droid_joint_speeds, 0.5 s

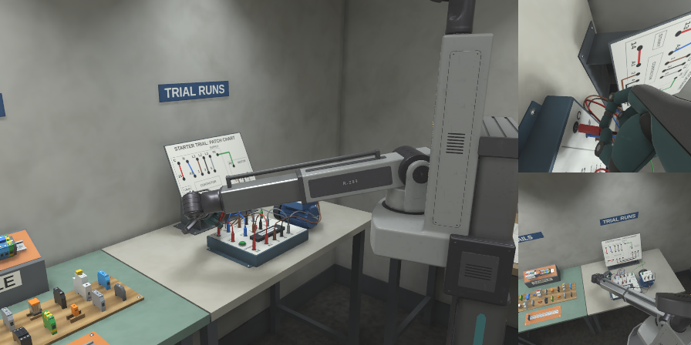R joints -24 80 226 -57 -100 53, 686 107 82, -43 -57 -70, 73 -67 10, 0, tips 17 42 101, 24 53 103, 7 33 70, -7 29 64, -17 31 57. Torso joints 704. Base. Camera -53 1344 667, 41 -87 -26, -91 -42 -1

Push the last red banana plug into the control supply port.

[0.00, -0.02, 0.001, 0.00, 0.01, 0.02, 1.00, 0.002, 0.019, -0.014, 0.005, -0.018, -0.015, 0.000, 0.000, 0.002, 0.000, 0.000, 0.000, 0.000, 0.000, 0.000, 0.000, 0.000, 0.000, 0.000]
